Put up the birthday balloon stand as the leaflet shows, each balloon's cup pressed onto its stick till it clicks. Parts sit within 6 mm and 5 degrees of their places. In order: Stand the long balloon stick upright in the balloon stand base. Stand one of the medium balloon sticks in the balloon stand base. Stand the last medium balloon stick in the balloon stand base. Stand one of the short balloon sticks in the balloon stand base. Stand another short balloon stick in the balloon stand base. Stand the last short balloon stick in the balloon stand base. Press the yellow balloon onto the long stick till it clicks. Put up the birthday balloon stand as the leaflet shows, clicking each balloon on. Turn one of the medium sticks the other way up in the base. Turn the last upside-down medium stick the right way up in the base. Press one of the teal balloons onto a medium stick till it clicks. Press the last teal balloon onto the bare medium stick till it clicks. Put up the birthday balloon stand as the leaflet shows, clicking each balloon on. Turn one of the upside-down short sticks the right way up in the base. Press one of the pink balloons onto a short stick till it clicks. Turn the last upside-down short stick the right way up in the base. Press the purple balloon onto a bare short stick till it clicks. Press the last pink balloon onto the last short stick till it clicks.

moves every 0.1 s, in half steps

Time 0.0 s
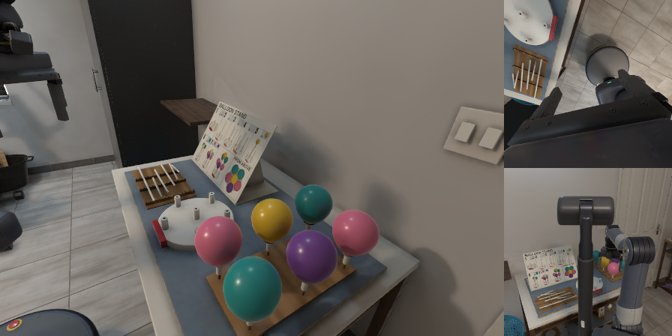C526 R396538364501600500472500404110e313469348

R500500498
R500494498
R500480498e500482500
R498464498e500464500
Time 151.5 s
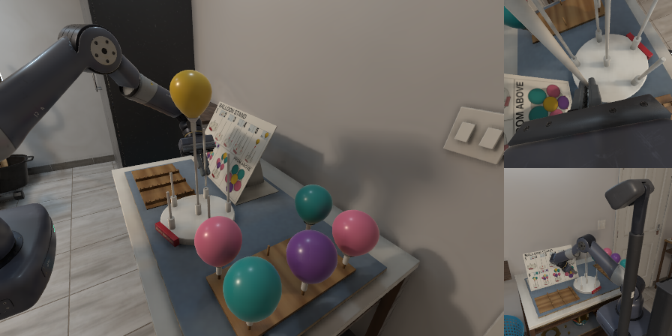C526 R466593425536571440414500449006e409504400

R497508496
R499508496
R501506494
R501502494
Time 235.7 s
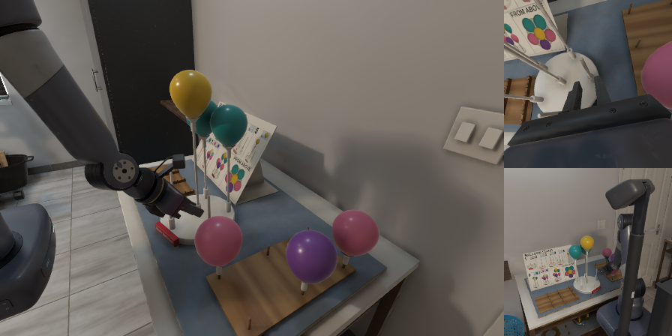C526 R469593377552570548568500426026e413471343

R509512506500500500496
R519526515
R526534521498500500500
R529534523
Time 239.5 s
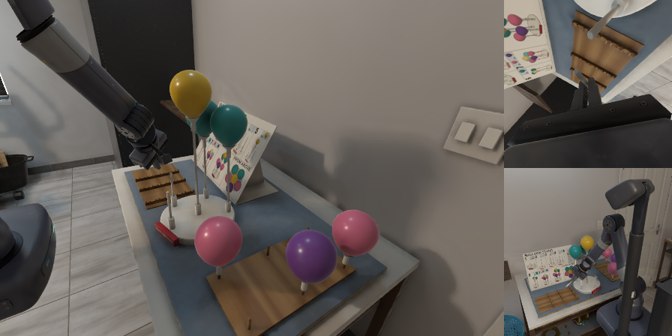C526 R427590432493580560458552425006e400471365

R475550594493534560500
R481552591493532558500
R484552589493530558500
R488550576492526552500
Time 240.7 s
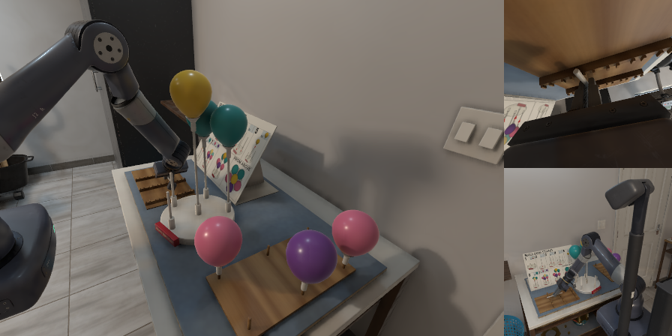C526 R421617462462571560416500446006e417502393

hold
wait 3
R500500498500500498521
hold
hold
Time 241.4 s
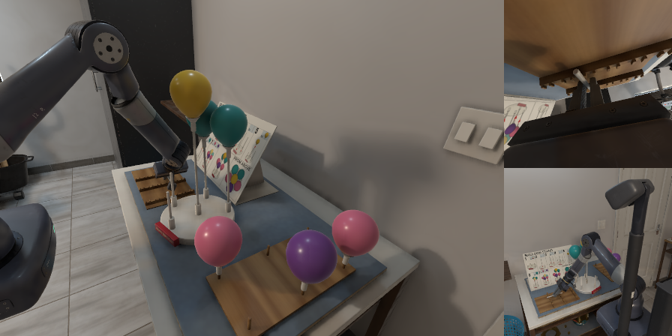C526 R421617462462571560416500446015e417502393

hold
hold
hold
R498490500
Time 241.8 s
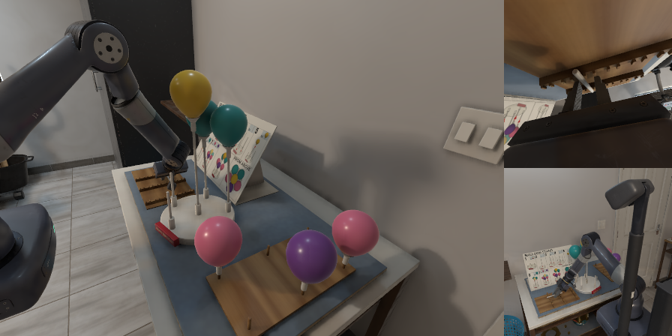C526 R421617462462571560416500446027e417502393

R495472505
R488456510500494498500
R480452512501484496500
R476456513502474491500
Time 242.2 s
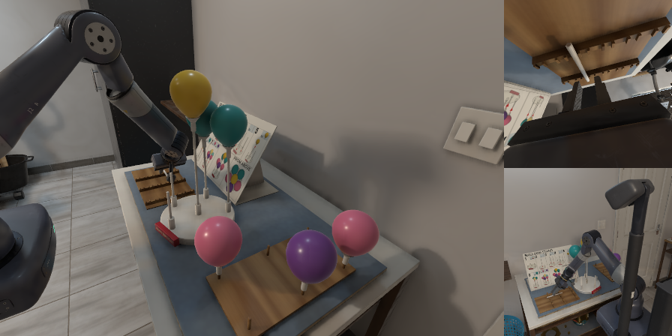C526 R418610464460571558419502442027e413497392

R476470511504464487500
R475482507503454485500
R476490503503446485500
R480492500504440487500
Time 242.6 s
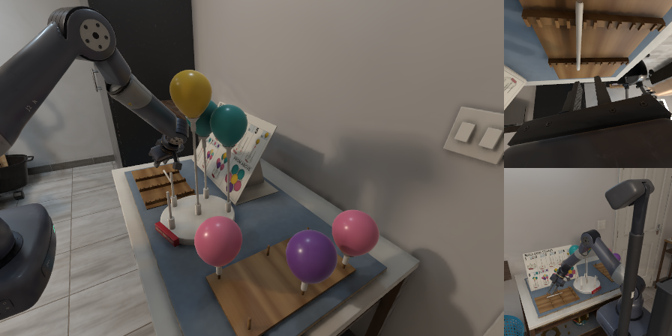C526 R413605466451575544443511419027e411497394

R483492497504438487500
R487492496504436487500
R489492494504436489500
R493494493504438489500
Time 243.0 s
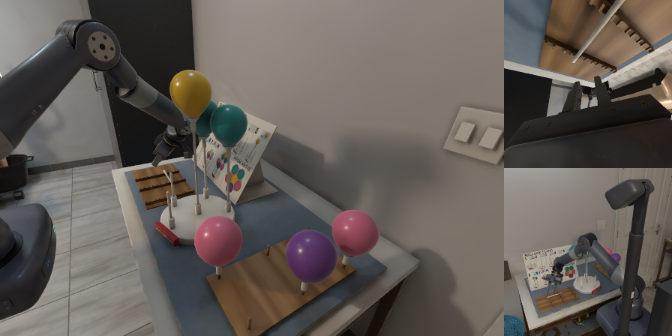C526 R410604466443579521487517402027e410502398

R495496493502438489500
R497496493502436489500
R499496492502436489500
R499496494500438490500
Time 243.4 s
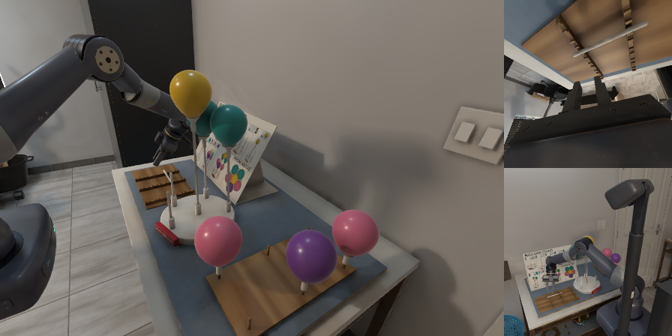C526 R409603465446584495535517408027e407509404

R501496494500438490500
R501496496500436490500
R502496498498438490500
R504496499498438490500
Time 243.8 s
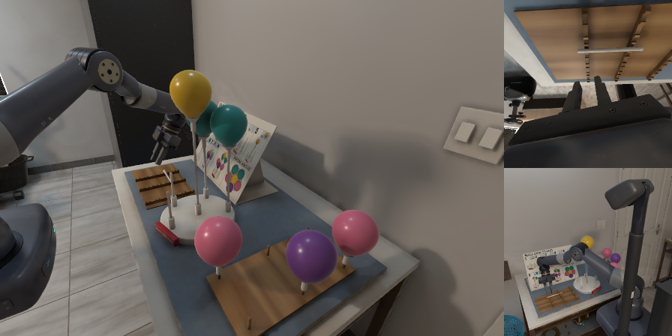C526 R410603465460587472574512434027e403516410

R504494499498436490500
R506494501497436493500
R507496503495436493500
R507496507494438491500
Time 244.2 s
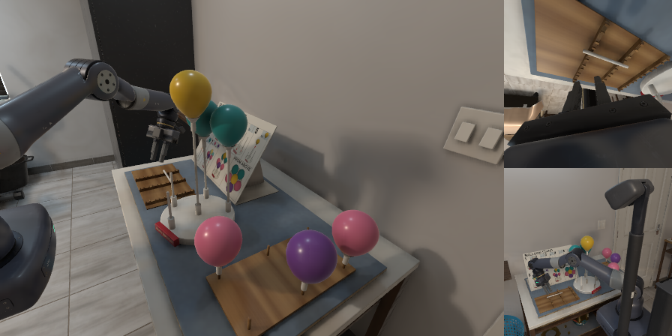C526 R411602465484588456597506476027e396522415

R507494507492436491500
R510494508491438494500
R510496510489440494500
R508496511489446494500
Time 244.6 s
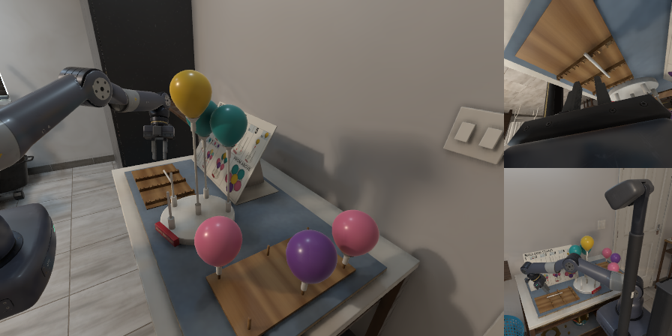C526 R413601468511585449598501522027e389528418

R508498509491454494500
R509502506491462496500
R507506503493470497500
R508512499495480497500
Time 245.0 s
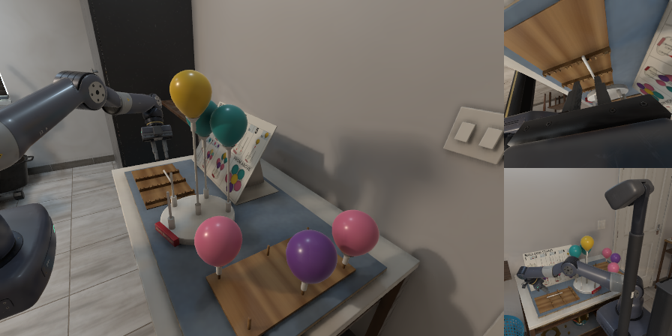C526 R415602470529581449587500550027e384530420

R507514493498490498500
R504516491
R503508493500498500500
hold
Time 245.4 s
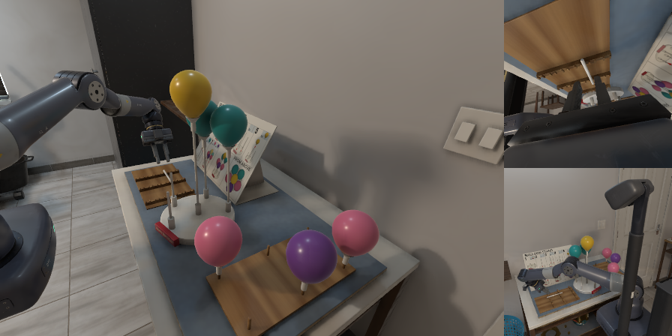C526 R416605469532580449584500554027e384530420

hold
hold
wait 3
R499496496
hold
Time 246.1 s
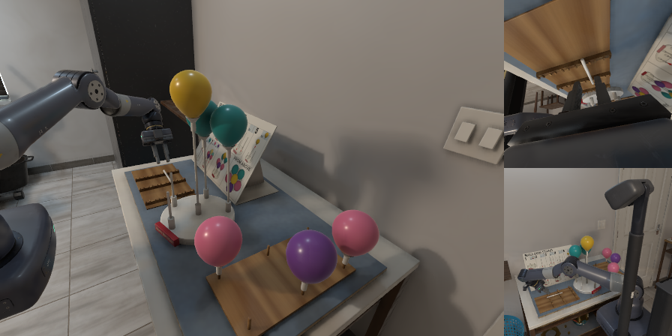C526 R416605469532580449584500554027e384529420

hold
hold
R507516484500500500493
R515534473
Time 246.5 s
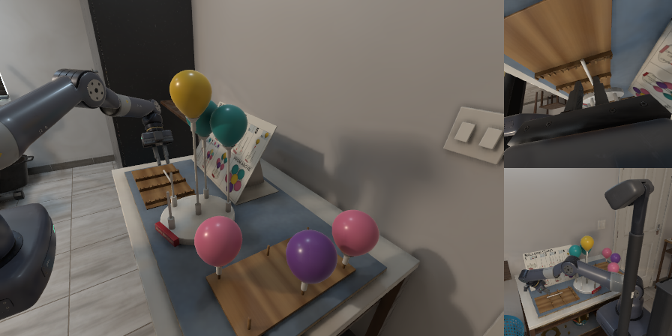C526 R417608467532580449584500554020e384529419

R520544466502502498500
R520544466
R515538473
R510526480
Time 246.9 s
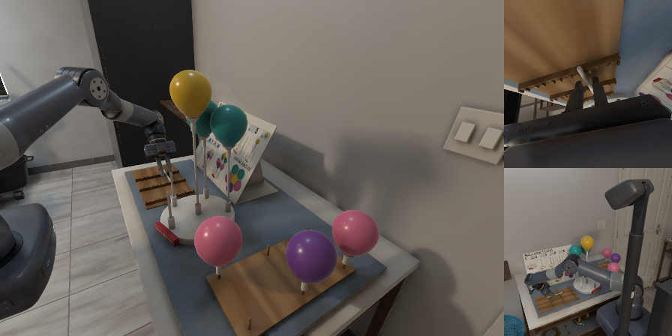C526 R421616462533580449585499553020e387527419

R504512489
R501502494
hold
R500498498500500500481
hold
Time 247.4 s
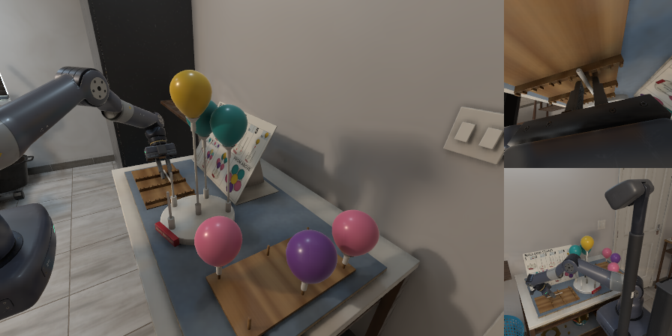C526 R421617460533580449585499553016e387527419

hold
hold
hold
hold
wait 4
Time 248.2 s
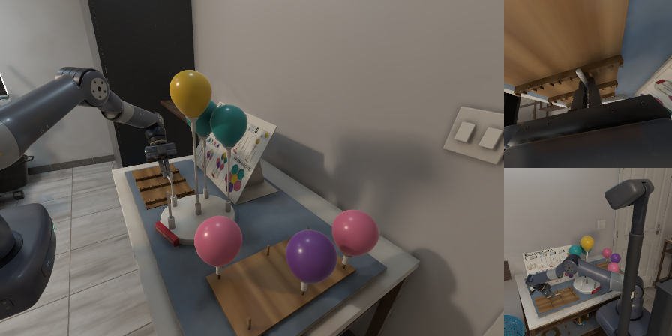C526 R421618460533580449585499553006e387527419

R500480498
R501462496502500502500
R506448491512500508500
R512446486523500514500
